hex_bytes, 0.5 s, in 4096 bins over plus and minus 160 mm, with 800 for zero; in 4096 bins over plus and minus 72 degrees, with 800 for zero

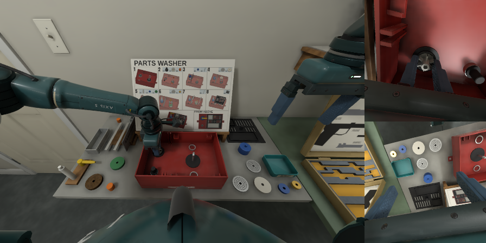R 269 182 212, 0 100 0, -100 0 0, 110. L -103 428 303, 0 100 0, -1 0 -100, 27. Base. Head 0 42. Camera 479, 0 67 74, 100 0 0

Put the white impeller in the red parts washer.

8008008008008008000008028056EA800800800A7F800800800800800
